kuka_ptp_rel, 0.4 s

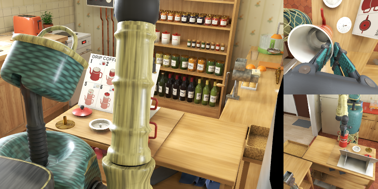R joints 165 -3 10 100 0 -65 -60, 682 -113 237, 0 0 -100, 94 -35 0, 9. Torso joints 448. Base. Camera -508 -386 731, 90 21 -39, 24 -97 4

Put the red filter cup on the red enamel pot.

PTP_REL {A1 -0.52, A2 0.00, A3 0.04, A4 1.21, A5 -0.11, A6 1.73, A7 0.09}
GRIP(0.0)
